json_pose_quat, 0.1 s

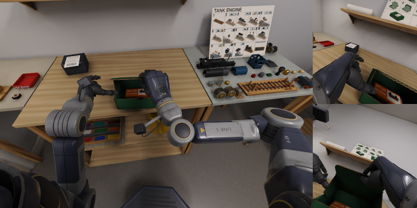R 473 80 1015, 75 54 -38, 43 5 90, 0, tips 16 40 123, 17 52 125, 7 44 65, -10 41 58, -22 41 53. L 487 231 962, 74 -41 -53, -59 -78 -21, 64, tips 15 7 124, 15 -101 125, 6 -44 73, -10 -41 63, -21 -39 57. Base. Camera 109 5 1311, 64 4 -77, 6 -100 0
{"right": {"position": [0.473, 0.080, 1.015], "rotation": [0.199, 0.455, 0.695, 0.520], "gripper": 0.000, "thumb": [0.016, 0.040, 0.123], "index": [0.017, 0.052, 0.125], "middle": [0.007, 0.044, 0.065], "ring": [-0.010, 0.041, 0.058], "little": [-0.022, 0.041, 0.053]}, "left": {"position": [0.487, 0.231, 0.962], "rotation": [0.062, 0.814, -0.323, 0.479], "gripper": 0.064, "thumb": [0.015, 0.007, 0.124], "index": [0.015, -0.101, 0.125], "middle": [0.006, -0.044, 0.073], "ring": [-0.010, -0.041, 0.063], "little": [-0.021, -0.039, 0.057]}, "base": [0.000, 0.000, 0.000]}

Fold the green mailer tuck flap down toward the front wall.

{"right": {"position": [0.473, 0.080, 1.014], "rotation": [0.199, 0.455, 0.695, 0.519], "gripper": 0.001, "thumb": [0.018, 0.058, 0.116], "index": [0.021, 0.031, 0.116], "middle": [0.007, 0.044, 0.063], "little": [-0.021, 0.041, 0.052]}, "left": {"position": [0.498, 0.256, 0.967], "rotation": [0.030, 0.769, -0.435, 0.468], "gripper": 0.072, "thumb": [0.015, 0.012, 0.123], "index": [0.015, -0.105, 0.124], "middle": [0.007, -0.044, 0.073], "ring": [-0.010, -0.041, 0.064], "little": [-0.021, -0.039, 0.059]}}
